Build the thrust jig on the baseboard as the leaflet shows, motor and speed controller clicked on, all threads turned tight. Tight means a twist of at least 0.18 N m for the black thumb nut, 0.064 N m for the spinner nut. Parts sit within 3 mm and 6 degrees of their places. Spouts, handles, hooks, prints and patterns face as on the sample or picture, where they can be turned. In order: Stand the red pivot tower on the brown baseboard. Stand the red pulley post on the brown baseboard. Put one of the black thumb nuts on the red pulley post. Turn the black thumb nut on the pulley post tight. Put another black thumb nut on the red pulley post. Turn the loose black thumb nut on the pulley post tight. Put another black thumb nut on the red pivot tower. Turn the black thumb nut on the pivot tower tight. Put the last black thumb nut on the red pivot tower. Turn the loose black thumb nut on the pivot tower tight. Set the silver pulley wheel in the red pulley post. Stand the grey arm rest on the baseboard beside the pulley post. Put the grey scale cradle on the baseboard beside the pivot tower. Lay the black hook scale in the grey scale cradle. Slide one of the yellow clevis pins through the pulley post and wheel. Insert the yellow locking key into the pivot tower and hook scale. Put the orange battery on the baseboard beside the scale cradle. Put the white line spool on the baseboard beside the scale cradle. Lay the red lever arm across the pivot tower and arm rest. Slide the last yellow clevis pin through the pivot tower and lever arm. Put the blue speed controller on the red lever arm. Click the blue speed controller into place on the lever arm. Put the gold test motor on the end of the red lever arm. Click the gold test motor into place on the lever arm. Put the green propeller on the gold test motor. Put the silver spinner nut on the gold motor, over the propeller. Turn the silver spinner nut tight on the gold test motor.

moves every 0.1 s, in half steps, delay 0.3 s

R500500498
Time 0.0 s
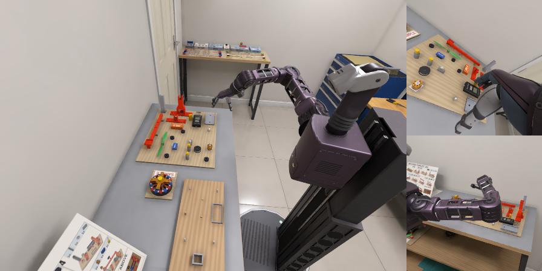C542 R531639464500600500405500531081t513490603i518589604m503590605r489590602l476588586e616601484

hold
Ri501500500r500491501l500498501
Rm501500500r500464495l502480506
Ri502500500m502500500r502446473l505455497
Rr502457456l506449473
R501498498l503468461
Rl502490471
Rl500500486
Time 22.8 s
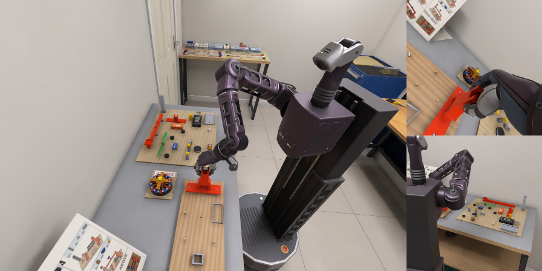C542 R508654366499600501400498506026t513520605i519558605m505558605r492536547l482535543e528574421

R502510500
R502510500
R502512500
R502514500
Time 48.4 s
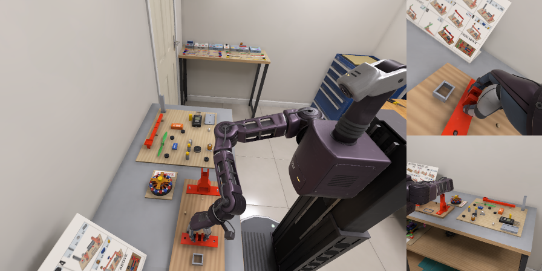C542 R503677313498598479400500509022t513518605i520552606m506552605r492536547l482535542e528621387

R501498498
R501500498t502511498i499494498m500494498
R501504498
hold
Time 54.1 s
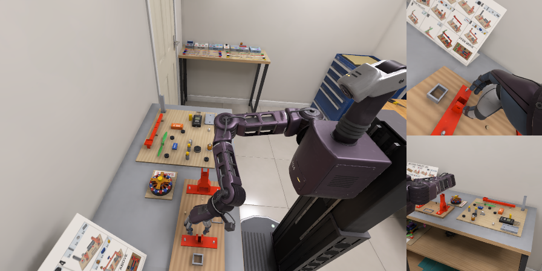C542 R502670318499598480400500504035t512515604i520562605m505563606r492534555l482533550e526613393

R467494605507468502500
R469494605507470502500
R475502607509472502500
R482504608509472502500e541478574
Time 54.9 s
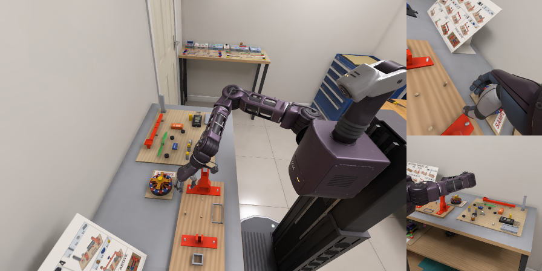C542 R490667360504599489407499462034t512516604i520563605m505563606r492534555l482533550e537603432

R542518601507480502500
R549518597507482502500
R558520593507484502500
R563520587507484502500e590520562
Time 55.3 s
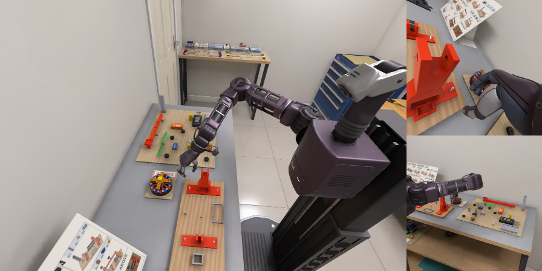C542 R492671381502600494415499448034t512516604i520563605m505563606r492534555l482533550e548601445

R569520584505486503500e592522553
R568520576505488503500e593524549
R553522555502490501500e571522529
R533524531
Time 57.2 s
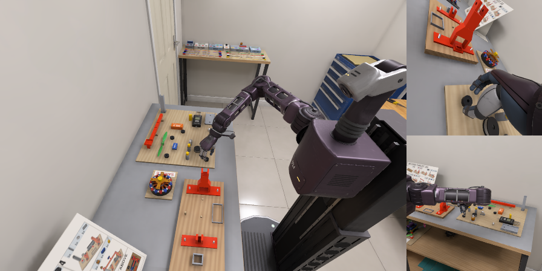C542 R514680413500600500425500433034t512516604i520563605m505563606r492534555l482533550e578607464

R500518498
hold
R501500498
hold
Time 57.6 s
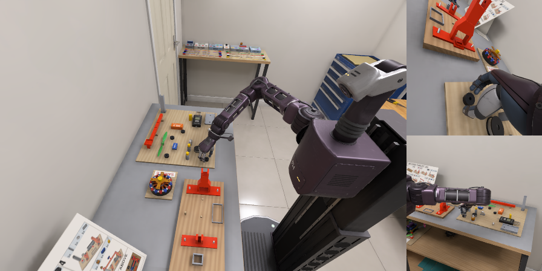C542 R512685413499600499425499433034t512516604i520563605m505563606r492534555l482533550e576609464

hold
Rt500505500i500495500m500494500
hold
Rt500505500i500495500m500494500
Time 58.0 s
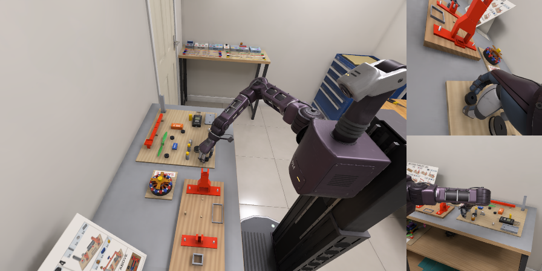C542 R512686413499600499425499433034t512516604i520563605m505563606r492534555l482533550e575609463

Rt500504500i500495500m500494499
Rt500504500i500495500m500494500
Rt500499500i500495500m500499500
Rt500502499i500499499m500498499
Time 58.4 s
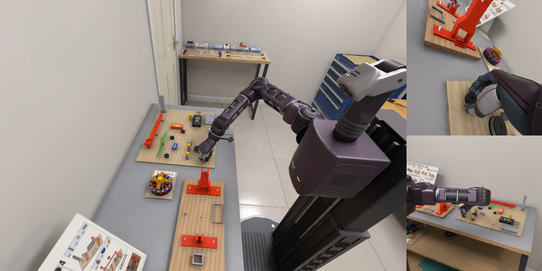C542 R512686413499600499425499433023t513521605i520557605m505556606r492534555l482533550e575609463

Rt501507498i499498499m500497498r500500499l500500499
Rt501513497i499497499m500495498r500500498l501500498
Rt501510498r500500497
Rl501500498
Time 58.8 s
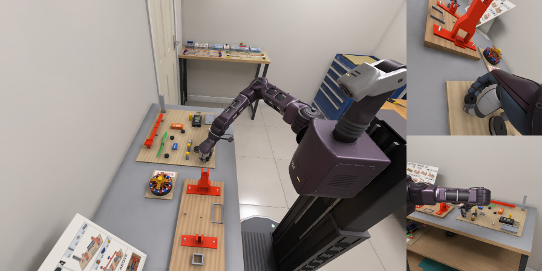C542 R512686413499600499425499433021t512520605i520554605m505554606r492534555l482533550e575609463

Ri499495499r500500498l500500498
Rr500500498l500500498
hold
Ri500496499r500500498l500500498
R501496498
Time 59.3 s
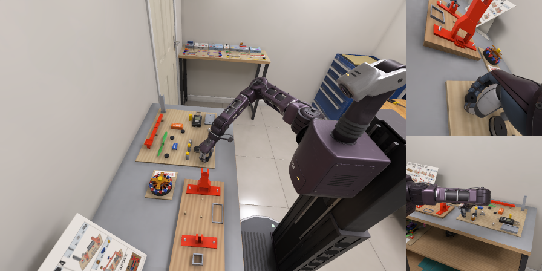C542 R512686413499600499425499433020t513522604i520554605m505554605r492533552l482533547e575609463

R506480492500496500500
R516464482500492500500t500509498r500501498l500501499
R534456456502484500500
R550458430502476500500
R555464408500470500500
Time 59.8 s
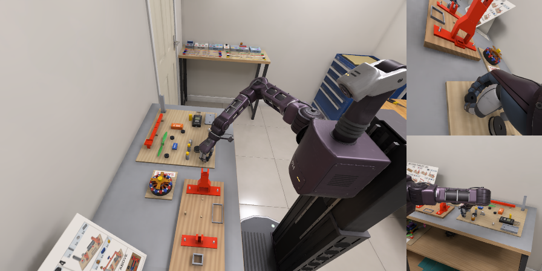C542 R513685413499600499426499433020t513522604i520554606m505554605r492533550l482533545e576609464

R552470396500466500500t501510498i499495499r499501499l500501499
R544480390500466498500t501511497i499495498m500494497e442494475
R539486385500466498500t501512497i499494498m500493497e423492464
R530492381500466500500r500501499
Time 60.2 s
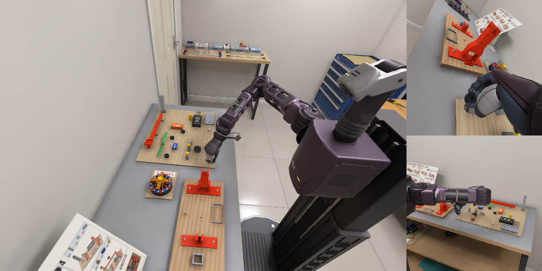C542 R521676401499600500436499423019t513522604i520554606m505554605r492534548l482534544e577607464

R522494381500468500500
R514498377500468500500m499494498
R509500378500470500500
R503504380498470500500e410504403
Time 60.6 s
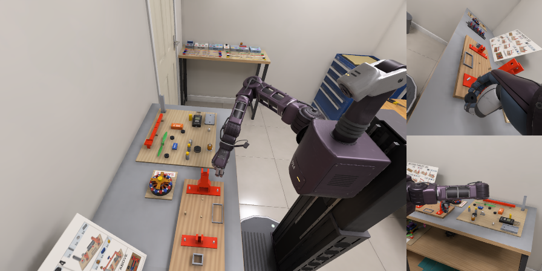C542 R528673380500600500456500410019t513522604i520554605m506554605r491535547l482535543e563606457

R495504380498472500500e419502399
R489504381498472500500e427496390
R482502381498472500500e438500386
R475502383498474500500e448494385
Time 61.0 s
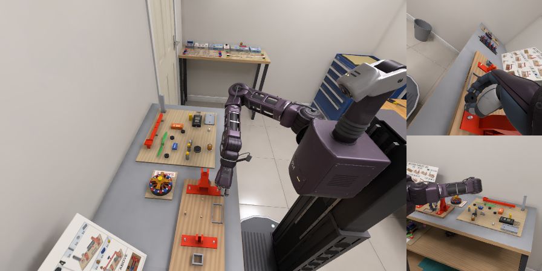C542 R530673356500600500476500403019t513522604i520554605m505554605r491536547l482535543e544607440

R467498385498474500500e461502384
R458496391500476502500
R455490402499478502500
R464502431498486500500
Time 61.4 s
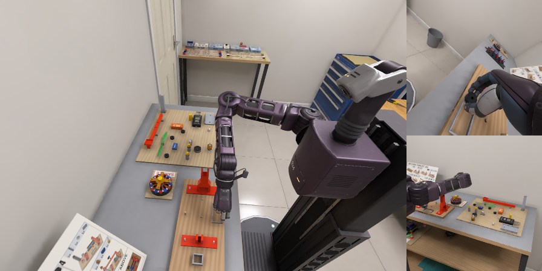C542 R527674333500600500494500400019t513522604i520554605m505554605r491536547l482535543e531607418

R478510460498492500500
R490512484
Rt501510498i499495499m500495499
Rt500509498i499496499m500496499
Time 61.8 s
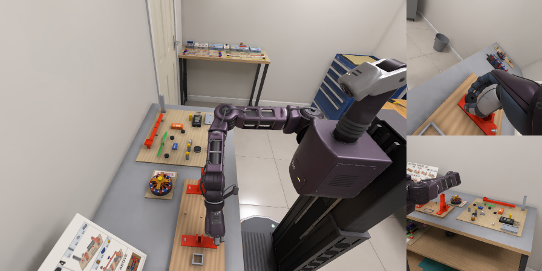C542 R519673314500600499509499400019t513522604i520554605m505554605r491536547l482535543e527610399

hold
hold
hold
hold
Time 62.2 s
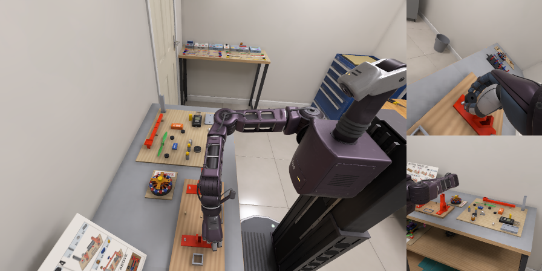C542 R517675312500600499510499401019t513522604i520554605m505554606r491536547l482535543e527612397

R502500501
hold
hold
hold
hold
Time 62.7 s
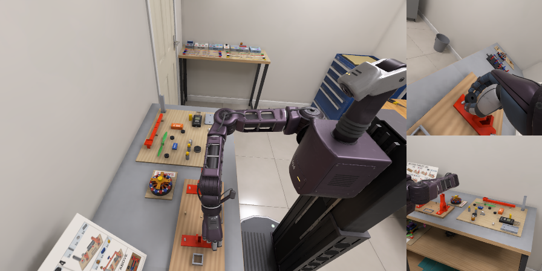C542 R517675312500600499510499401019t512522604i520554605m505554606r491536547l482535543e527612397

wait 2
R502502500
R502506500
R502510500
R502510500498500500500
R502508500
R502506500
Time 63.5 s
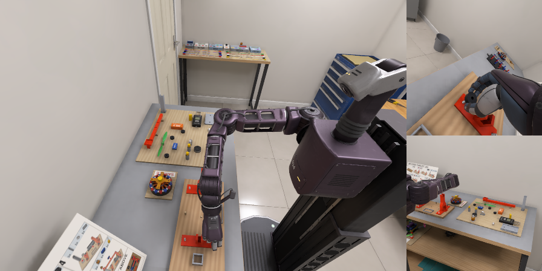C542 R517676312500600499510499401019t512522604i520554605m505554606r491536547l482535543e527613397

R502506500
R501506498
R501506498
R502506500
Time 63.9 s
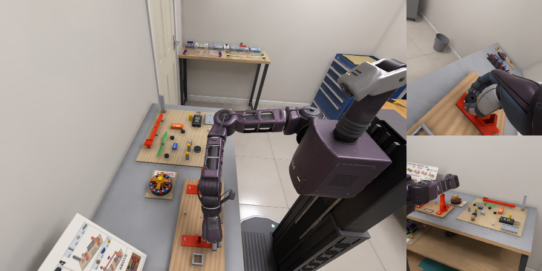C542 R517678312500600498510498401019t512522604i520554605m505554606r491536547l482535543e527614398

hold
hold
hold
hold
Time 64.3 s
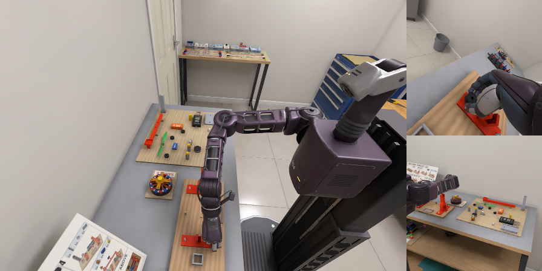C542 R517679312500600498510498401019t512522604i520554605m505554606r491536547l482535543e527615397

hold
R501504498t502508498
R501510498
R502512500
R502508500
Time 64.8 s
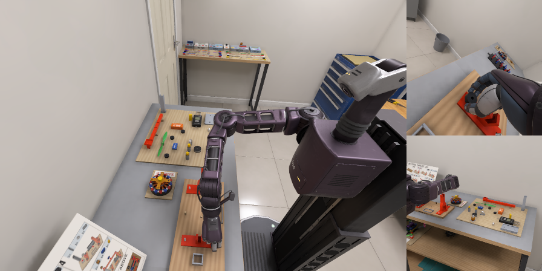C542 R517679312500600498510498401019t512522604i520554605m505554606r491536547l482535543e527615397

R502502500t500510498i499495499m500495498
R502500500t500511497i499494498m500494497
Rt501512497
R502500500
hold
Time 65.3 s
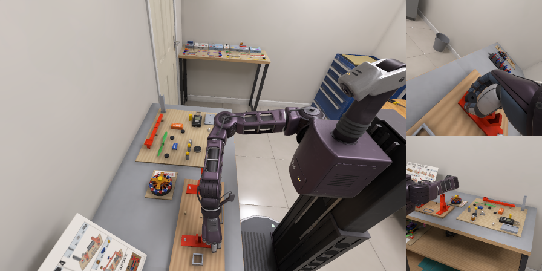C542 R517680312500600498510498401019t513522604i520554605m505554605r491536547l482535543e527616397

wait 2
Rt500506499i499497499m500497499
Rt500499500i500499500m500499500
Rt500498500i500502500m500502500
Rt500496500i500504500m500504500
Ri500503500
Rt500499500m500502500
Ri500501500m500502500r500498502l500499503
Ri500501500r500498505
R504498499500494506500i500501500r500498505
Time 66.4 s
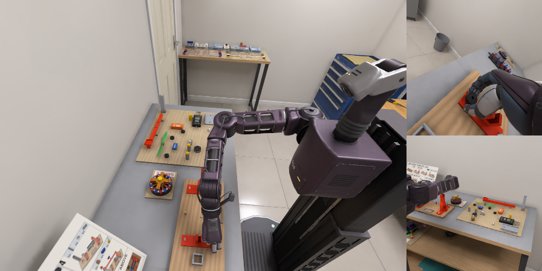C542 R517680312500600498510498401026t512519604i520558605m505558605r491536547l482535543e527616397

R504498499500482515500i500501500r500500503l501498503
R504498501499474521500r500500502l501499503
R506498500498470523500r500500502l501499502e499492502
R500498492497476519500l500500502
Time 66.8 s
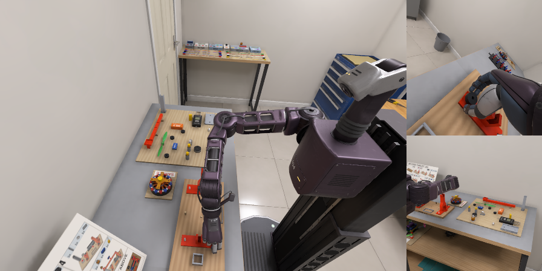C542 R518680312497600498513498401028t512519604i520559605m505560605r492533552l482534546e527616397

R492498477499486511500m501500500r500500502
R494498475
R510500489
R525500502t500504500
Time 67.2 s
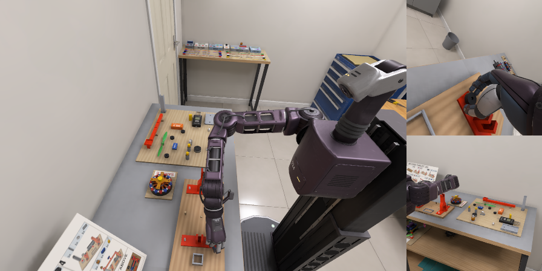C542 R517680311484599494530499405028t512519604i520559605m505560605r492533554l482532549e527615397

R534500506t501506499
R531500515t503507499
R519500536t504509499
R495500538t503508499
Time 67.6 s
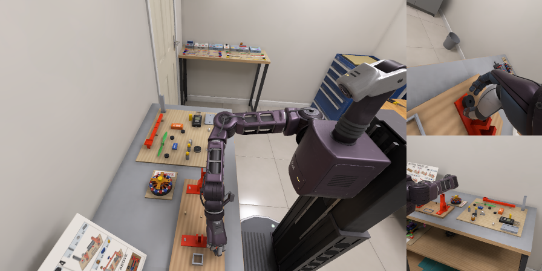C542 R519680310483598495531500405033t509514605i520559605m506560605r492533555l482532550e527615395

R474500519t501501500
R460500496t500498501e500506490
R449502486t499497501m498495499
R464502478m498492498
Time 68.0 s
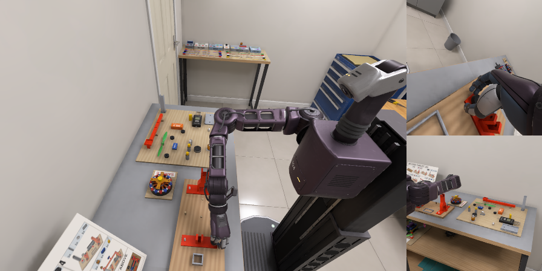C542 R521680316484598494531500405026t513522604i520559605m506562606r492533555l482532550e527614401

R491502465m499494499
R520500466i499494500m500499500
R533500483
R535498501i500499500m500501500
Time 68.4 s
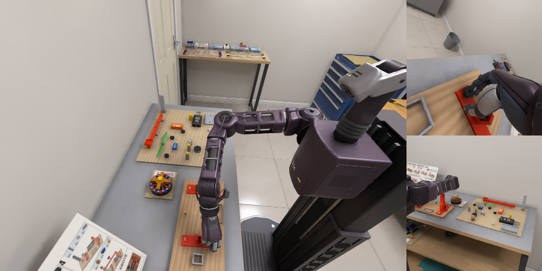C542 R514680312484599494531500405029t513519605i521563606m505559605r492533555l482532550e527616398

R537498507i500501499m500501500e499482511
R531498517t505505499e500484515
R517500535t506507499i500501500e502490532
R495500538
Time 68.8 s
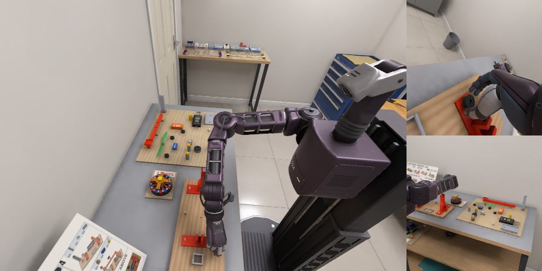C542 R518680310484598495531500405032t508514605i520559606m505559605r492533555l482532550e527615395

R473500517t500501500
R460500496
R449500486t499499500
R464502478t499499500m499492498
